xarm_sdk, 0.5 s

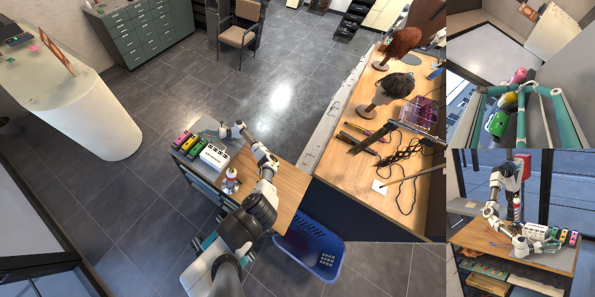R 671 -378 51, 63 77 -3, 2 -5 -100, 3, tips 0 -10 199, 3 6 197, -5 5 198. Base. Head -42 60. Camera 49 -60 1027, 37 -33 -87, -67 -74 -1
arm.set_servo_cartesian([671.3, -377.6, 50.6, -91.7, -2.7, -39.3])
arm.set_gripper_position(16)
arm.move_thumb(0.0, -10.2, 199.2)
arm.move_index(3.4, 5.9, 197.3)
arm.move_middle(-5.0, 5.1, 198.3)
base.move(0.0, 0.0, 0.0)
head.move(-42.1, 60.0)

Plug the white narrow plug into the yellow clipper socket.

arm.set_servo_cartesian([674.3, -379.1, 50.3, -90.8, -2.6, -39.3])
arm.set_gripper_position(13)
arm.move_thumb(0.0, 3.7, 194.4)
arm.move_index(-7.0, -4.3, 192.2)
arm.move_middle(9.1, -4.9, 192.2)
base.move(0.0, 0.4, 0.0)
head.move(-42.0, 60.0)
